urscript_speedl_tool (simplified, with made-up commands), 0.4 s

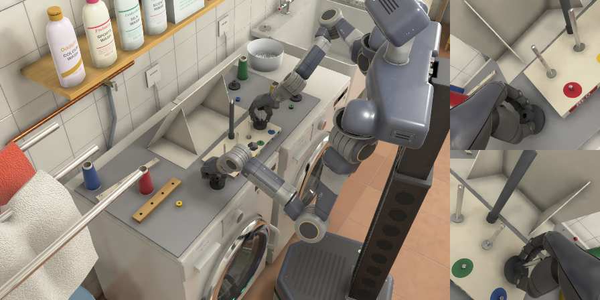R 142 1167 1369, 0 100 0, -89 0 45, 26, tips 14 27 124, 24 67 125, 6 68 125, -10 42 57, -22 41 52. L -27 1197 1076, 1 100 0, 70 0 -72, 15, tips 15 -32 124, 24 -62 126, 6 -61 125, -9 -40 64, -22 -39 58. Base. Camera 1229, 0 70 72, 100 0 0

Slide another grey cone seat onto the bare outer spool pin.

right: speedl(in_tool([-0.003, 0.000, -0.150, 0.00, 0.00, 0.00]), a=5)
right: rq_move(173)
right: set_thumb([0.002, -0.003, 0.000])
right: set_index([0.000, 0.000, 0.000])
right: set_middle([0.000, 0.000, 0.000])
right: set_ring([0.000, -0.002, 0.010])
right: set_little([-0.002, -0.001, 0.007])
left: speedl(in_tool([0.002, -0.001, -0.026, 0.00, 0.00, 0.00]), a=5)
left: rq_move(254)
left: set_thumb([0.000, 0.000, 0.000])
left: set_index([0.000, 0.004, 0.000])
left: set_middle([0.000, 0.004, -0.002])
left: set_ring([-0.002, 0.000, -0.007])
left: set_little([0.001, 0.000, -0.007])
set_base([0.000, 0.000, 0.000])
